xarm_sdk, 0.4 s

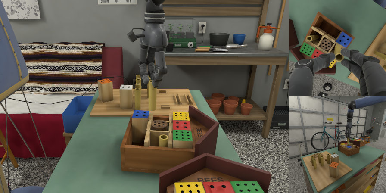R 754 -234 1078, -1 1 -100, -39 92 1, 14, tips 0 -18 175, 15 17 177, -15 20 178. Base. Camera 719 -958 1319, 1 92 -38, 100 -1 0
arm.set_servo_cartesian([754.3, -234.3, 1078.2, 179.2, -0.6, -156.8])
arm.set_gripper_position(77)
arm.move_thumb(0.0, -18.0, 175.4)
arm.move_index(15.2, 17.0, 176.8)
arm.move_middle(-15.2, 19.7, 177.7)
base.move(0.0, 0.0, 0.0)

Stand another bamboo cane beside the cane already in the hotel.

arm.set_servo_cartesian([754.3, -326.7, 1077.1, 179.2, -0.6, -156.8])
arm.set_gripper_position(2)
arm.move_thumb(0.0, -4.0, 169.4)
arm.move_index(15.2, 9.0, 173.8)
arm.move_middle(-15.2, 4.7, 171.7)
